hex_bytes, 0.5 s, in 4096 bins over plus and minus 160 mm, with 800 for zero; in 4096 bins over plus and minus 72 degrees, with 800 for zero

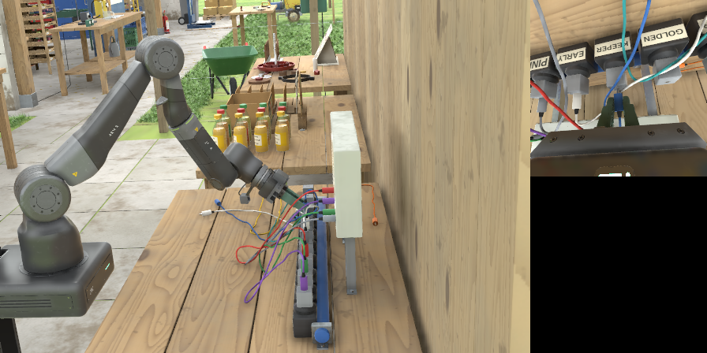R 60 662 1764, 79 58 -20, 24 0 97, 15. Base. Camera 794, -2 31 95, 100 7 0

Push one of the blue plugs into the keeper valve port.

7EA83D82A800800800FFF800800800
